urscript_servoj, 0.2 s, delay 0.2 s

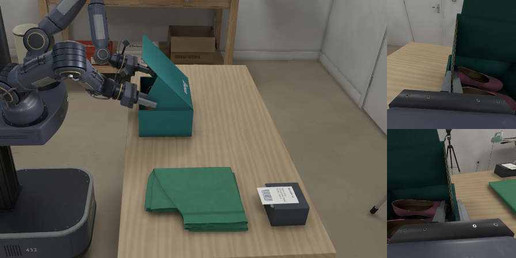R joints 26 49 40 130 19 -71 128, 540 -148 151, 94 -2 -34, -2 -100 -2, 26. L joints 1 44 17 129 23 -68 146, 540 124 153, 94 1 -33, 3 -100 3, 2. Torso joints 409. Base. Camera 521 -1537 926, 11 83 -54, 99 -10 5
servoj([0.4469, 0.8632, 0.7030, 2.2646, 0.3399, -1.2449, 2.2331]) # right
rq_move(195) # right
servoj([0.0235, 0.7632, 0.2949, 2.2493, 0.3973, -1.1912, 2.5477]) # left
rq_move(250) # left
set_torso([0.409])
set_base([0.000, 0.000, 0.0000])

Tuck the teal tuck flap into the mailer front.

servoj([0.4221, 0.6657, 0.7951, 2.4570, 0.5351, -1.2428, 2.1819]) # right
rq_move(186) # right
servoj([0.0236, 0.7597, 0.2934, 2.2435, 0.4055, -1.1672, 2.5357]) # left
rq_move(255) # left
set_base([0.000, 0.000, -0.0004])
